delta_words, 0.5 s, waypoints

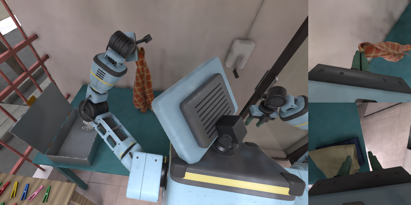R 538 666 464, 0 100 0, 99 0 -13, 49. L -81 365 679, 12 53 84, 14 83 -54, 2. Base. Camera 1569, 1 74 68, 100 -2 0

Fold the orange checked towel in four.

R down 1 L right 30 up 40 near 15 tipaway 7 cw 2 tipleft 4 close 2 B499501500
